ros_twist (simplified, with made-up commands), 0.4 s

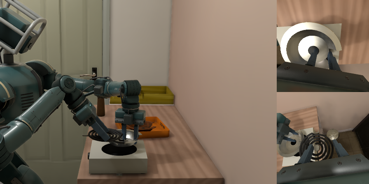R 466 -202 946, 62 15 -77, 25 -97 1, 64. L 523 -15 858, 0 0 -100, 100 -8 0, 33. Base. Camera 710 -1285 1332, -12 97 -21, 99 13 3

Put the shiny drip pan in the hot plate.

right_twist: {linear: {x: 0.000, y: 0.000, z: 0.000}, angular: {x: 0.00, y: 0.00, z: 0.00}}
right_gripper: {position: 0.054}
left_twist: {linear: {x: -0.016, y: -0.025, z: -0.012}, angular: {x: 0.00, y: 0.00, z: 0.57}}
left_gripper: {position: 0.000}
cmd_vel: {linear: {x: 0.000, y: 0.000}, angular: {z: 0.000}}
